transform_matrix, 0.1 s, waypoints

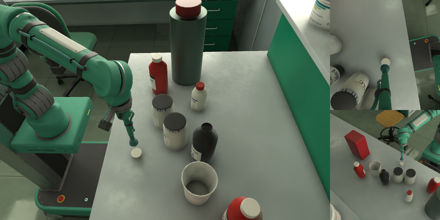R 503 -179 92, 1 0 -100, -100 6 -1, 40. Camera 668 -566 746, -7 63 -77, 100 5 -5
matrix: -0.065 -0.998 0.009 0.503 -0.998 0.065 0.000 -0.179 -0.001 -0.009 -1.000 0.092; gripper: 0.040

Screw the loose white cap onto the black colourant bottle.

matrix: -0.064 -0.998 0.002 0.500 -0.998 0.064 0.000 -0.180 0.000 -0.002 -1.000 0.085
